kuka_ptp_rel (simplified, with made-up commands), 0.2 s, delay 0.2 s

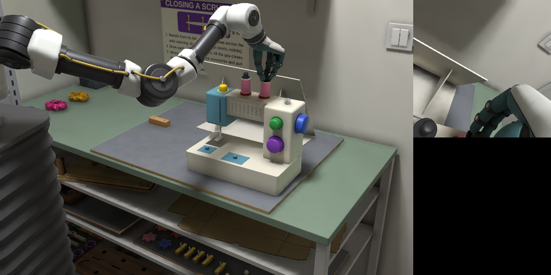R joints 45 49 68 31 -80 10, 525 -637 1127, 3 -1 -100, 87 -49 3, 8, tips 15 34 125, 24 56 125, 6 58 125, -10 42 57, -22 41 52. Torso joints 431. Base. Camera -835 -962 1570, 85 33 -42, 35 -94 -2

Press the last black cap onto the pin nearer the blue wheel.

PTP_REL {A1 -0.39, A2 0.19, A3 0.52, A4 0.24, A5 -0.12, A6 0.31}
GRIP(0.0)
